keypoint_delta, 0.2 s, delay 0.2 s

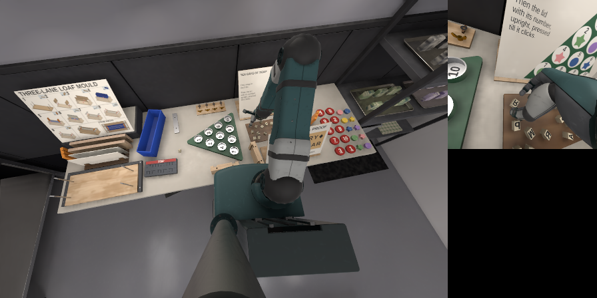R 179 837 524, -23 95 -18, 37 26 89, 20, tips 15 22 124, 15 72 126, 6 43 74. Base. Head -3 68. Camera 893, 0 93 37, 100 0 0

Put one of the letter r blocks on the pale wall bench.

R500514500502502506497498494t501506499i501493499m500501498 B500500500
